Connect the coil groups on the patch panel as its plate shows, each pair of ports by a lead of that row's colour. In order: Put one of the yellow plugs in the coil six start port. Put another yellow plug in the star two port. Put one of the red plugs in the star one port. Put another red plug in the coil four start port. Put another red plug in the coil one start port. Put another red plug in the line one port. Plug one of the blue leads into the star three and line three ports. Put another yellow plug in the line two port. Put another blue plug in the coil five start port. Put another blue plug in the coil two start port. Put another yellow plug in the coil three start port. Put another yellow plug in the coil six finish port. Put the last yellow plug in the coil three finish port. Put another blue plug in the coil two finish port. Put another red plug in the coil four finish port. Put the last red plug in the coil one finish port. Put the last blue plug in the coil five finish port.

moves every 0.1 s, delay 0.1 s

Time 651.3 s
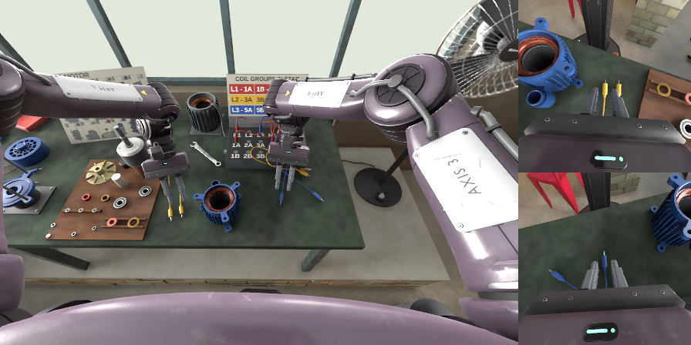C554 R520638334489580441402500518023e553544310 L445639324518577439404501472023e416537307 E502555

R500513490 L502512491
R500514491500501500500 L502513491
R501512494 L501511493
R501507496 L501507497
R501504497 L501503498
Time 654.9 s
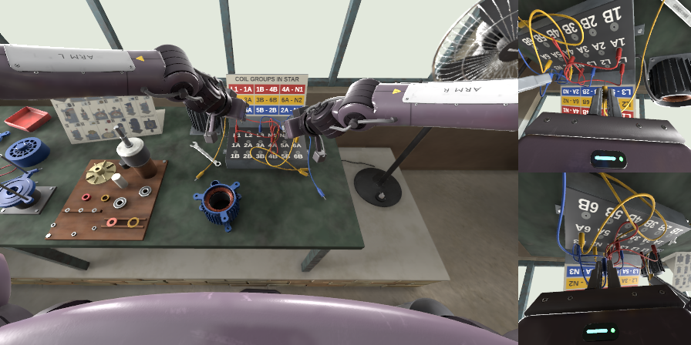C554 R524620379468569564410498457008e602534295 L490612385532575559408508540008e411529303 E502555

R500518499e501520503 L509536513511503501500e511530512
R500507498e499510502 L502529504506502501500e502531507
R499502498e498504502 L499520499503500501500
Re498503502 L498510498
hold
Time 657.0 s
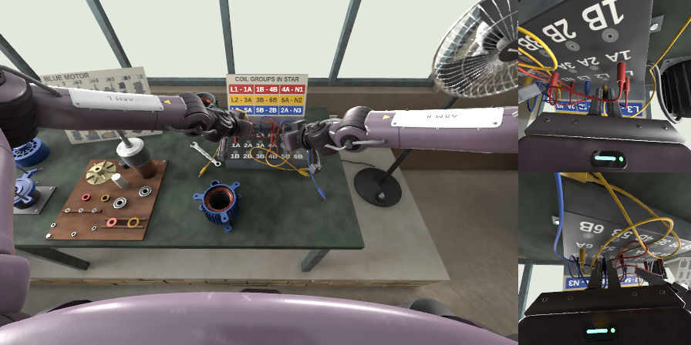C554 R524628379467565568410500456008e603544296 L493628391533565569410500543008e415543307 E502555

R501506498 L500506498
R501505498499500499500 L499504497
L499503497
hold
hold
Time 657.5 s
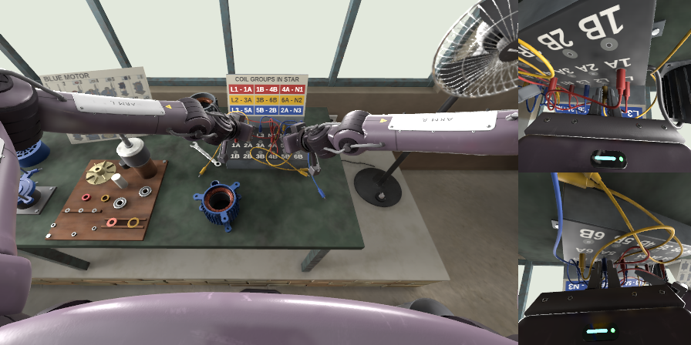C554 R524630379468565568410501457008e603545296 L493630391533564569410500543008e415545308 E502555

hold
L499506497497500501500
L499512496496500502500
L497518494495500503500
L496522492494500503500
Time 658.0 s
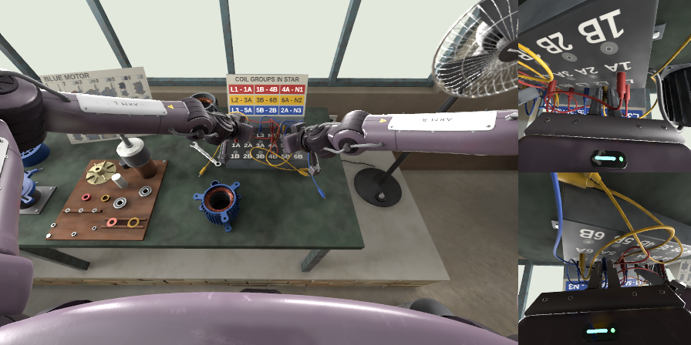C554 R524630380468565569410501457008e603545297 L493632391532566568410500543009e416546308 E502555

L496523491
L496524491494501503500
hold
hold
L498511495496501502500e505500502
L499501498498501501500e503496501
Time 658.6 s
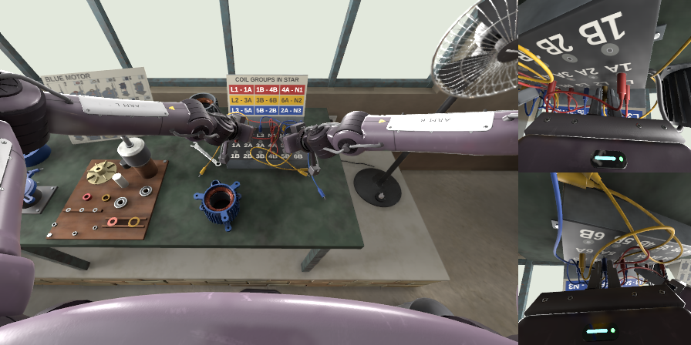C554 R524631380468565569410501457008e602545298 L493632392532565569409500542008e416547309 E502555

L500498499499501500500
hold
hold
hold
hold
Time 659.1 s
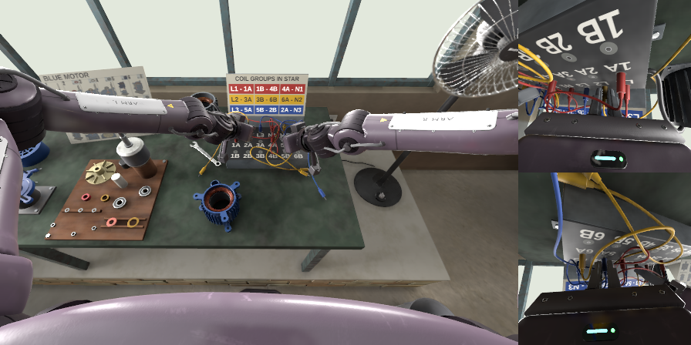C554 R524630379468565568410501457008e603545296 L493632391533566568410500543008e416545308 E502555

hold
L500497499
hold
hold
R501505496 L500497499501500500512
R501511495499500500500
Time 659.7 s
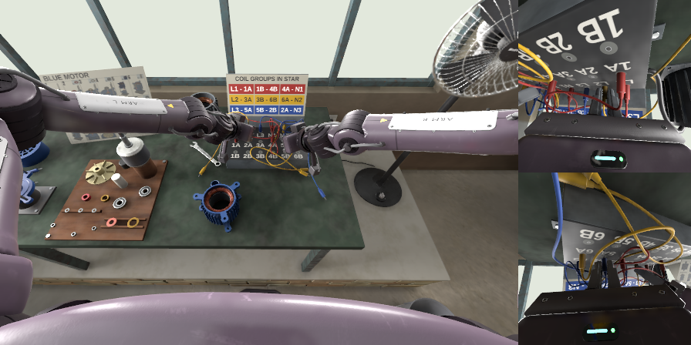C554 R524630379468565568410501457008e603545296 L493632391533566568410500543008e416545308 E502555

R502519493496500499500
R504525492494499497500
R504526491493499496500
R500500501499500500500 L500501500
hold
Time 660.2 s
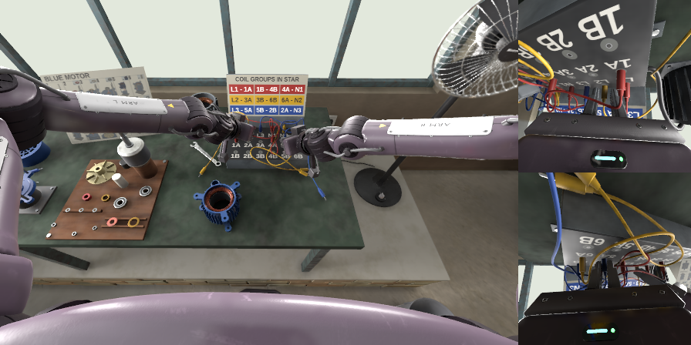C554 R525632380467564570410500457008e603547297 L493631392533565568410500543020e416545309 E502555

hold
hold
L499499499
L499499499500500500480
R500500501500500499500
R499500501 L499499498500499500500
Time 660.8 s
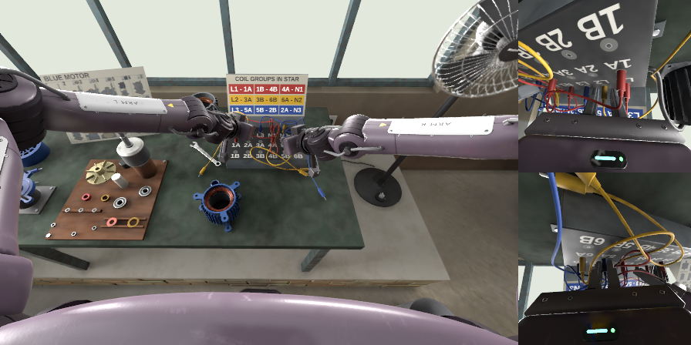C554 R524632379467564569410500457008e603547296 L493631392533565568410500543020e416545308 E502555

hold
hold
hold
R500500501500500500512
hold
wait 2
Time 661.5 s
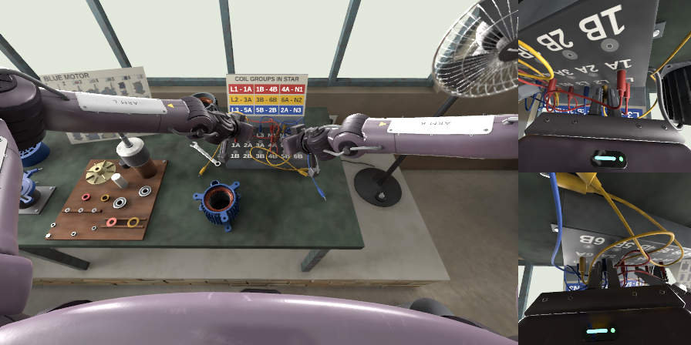C554 R524632379467564569410500457008e603546296 L493631392532565569409500542008e416545308 E502555

hold
hold
L499502498499500501500
L498506497498500501500
L497512495496500502500
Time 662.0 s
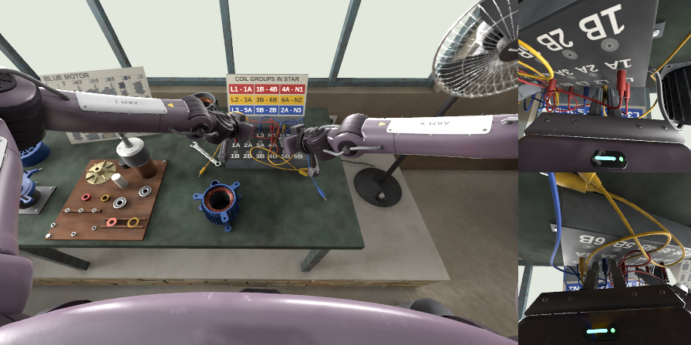C554 R524632380467564569410501457020e603547297 L493631391532566568409500542008e416545308 E502555

L496520492495500503500
L495522491494500503500
R499500500 L495523491
hold
hold
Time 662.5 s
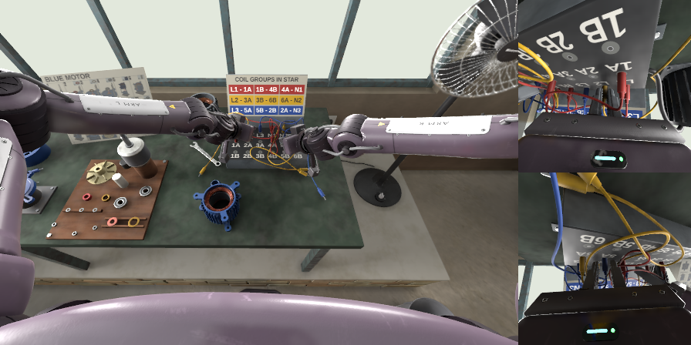C554 R524632380467564569410501457020e602547298 L493632393532566569409500542008e416546310 E502555

hold
hold
hold
R499500501
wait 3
L497511495496501502500e504501502
L499501498499501501500e503496501
R500499500 L499499498
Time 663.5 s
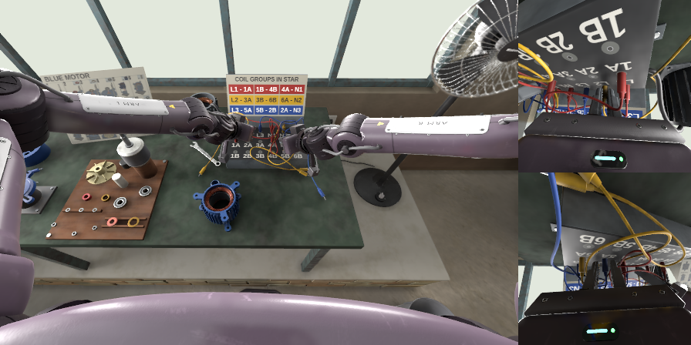C554 R524632380467564569410500457020e602547297 L493632392532566568409500542008e416546309 E502555

L499498499500500500500
hold
hold
L499498498500500500512
hold
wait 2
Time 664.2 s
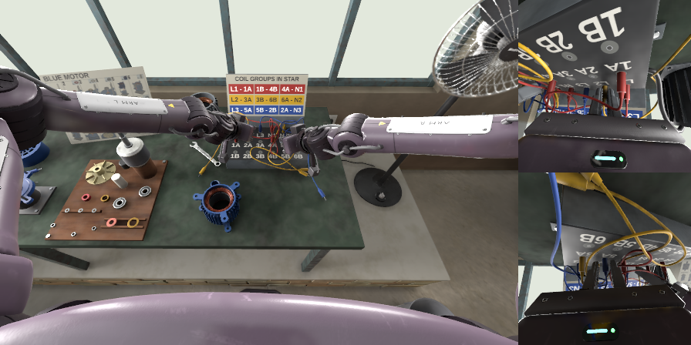C554 R524632380467565569410500457020e603546296 L493632391532566568410500543008e416545308 E502555

hold
hold
R500499498500500500503
R503492492 L498499497
R507482484 L496497492
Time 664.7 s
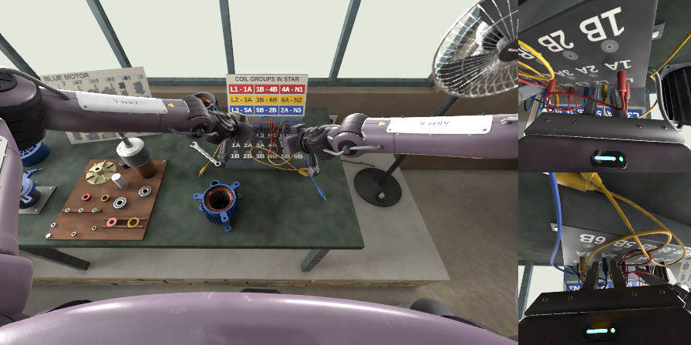C554 R524632380467565569410500457020e603547296 L493631391532566568409500542020e416545308 E502555

R510470477e517482484 L496493487
R512461473499499499500 L497492485499499500500
R512463473493500497500 L503493487497497501500
R512472476487500495500 L510496491496495502500
R512484479482500493500 L515498494496494502500
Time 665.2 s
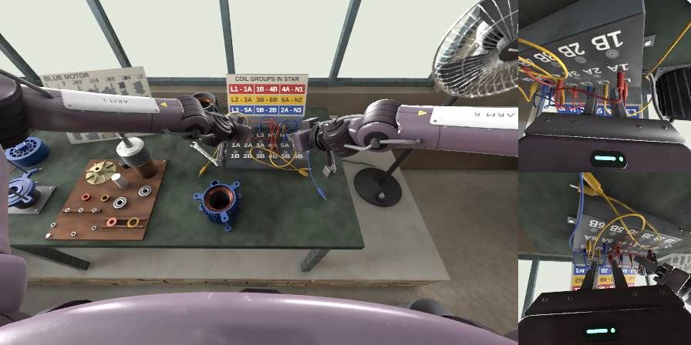C554 R530616368468568566410500457023e612537287 L492629386530568567409500541020e413543307 E502555

R513495480479501491500e486478507 L515500496496494501500
R512501480478502490500e480479512 L515500499496494501500
R512502481478501490500 L514501502496495502500
R511504481478501490500 L512503508
R511505481478501490500 L508504513499499501500e519503505
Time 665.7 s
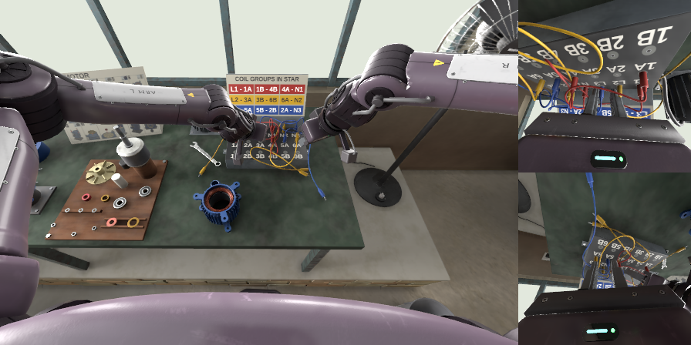C554 R537613358481591537409499458023e607527289 L501629385521574564405500531020e424543311 E502555

R511507481478501490500 L505504514500499500500
R511508481479502490500 L503503512
R511512480479501490500 L502503508
R511515480479501490500e464503520 L501501504
R511521481479501491500e457503520 L500500501
